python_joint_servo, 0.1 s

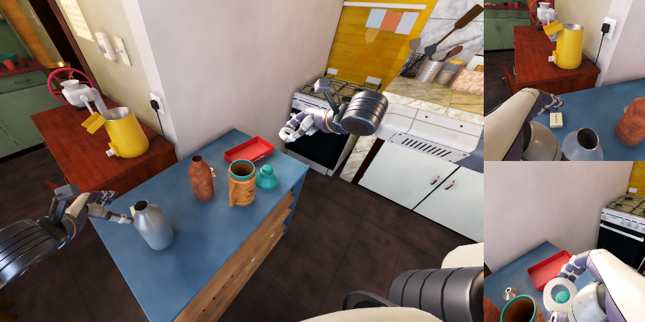R joints 106 89 -102 124 62 -49 94, 534 -346 1132, 36 53 -77, 82 -57 0, 44, tips 16 16 124, 24 75 125, 7 76 125, -10 43 56, -22 42 51. L joints 43 63 -55 129 30 -59 107, 528 178 1020, 27 -58 -76, -91 -42 0, 96, tips 16 12 123, 21 -106 124, 4 -106 126, -12 -107 122, -28 -104 102. Torso joints 754. Base. Head -21 43. Camera 128 -30 1471, 68 -26 -68, -36 -93 0
right.servo_j([1.847, 1.549, -1.789, 2.156, 1.074, -0.848, 1.647])
right.gripper.move(0.044)
right.move_thumb(0.016, 0.016, 0.124)
right.move_index(0.024, 0.075, 0.125)
right.move_middle(0.007, 0.076, 0.125)
right.move_ring(-0.010, 0.043, 0.056)
right.move_little(-0.022, 0.042, 0.051)
left.servo_j([0.744, 1.101, -0.964, 2.251, 0.522, -1.022, 1.871])
left.gripper.move(0.096)
left.move_thumb(0.016, 0.012, 0.123)
left.move_index(0.021, -0.106, 0.124)
left.move_middle(0.004, -0.106, 0.126)
left.move_ring(-0.012, -0.107, 0.122)
left.move_little(-0.028, -0.104, 0.102)
torso.move(0.754)
base.move(0.000, 0.000, 0.000)
head.move(-0.368, 0.747)

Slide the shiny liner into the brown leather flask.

right.gripper.move(0.029)
right.move_thumb(0.020, 0.044, 0.118)
right.move_index(0.023, 0.062, 0.122)
right.move_middle(0.007, 0.063, 0.121)
right.move_ring(-0.010, 0.042, 0.056)
right.move_little(-0.021, 0.041, 0.052)
left.servo_j([0.744, 1.093, -0.966, 2.247, 0.516, -1.026, 1.872])
left.move_thumb(0.015, 0.005, 0.124)
left.move_index(0.021, -0.100, 0.125)
left.move_middle(0.004, -0.100, 0.125)
left.move_ring(-0.012, -0.101, 0.122)
left.move_little(-0.028, -0.100, 0.104)
head.move(-0.367, 0.747)
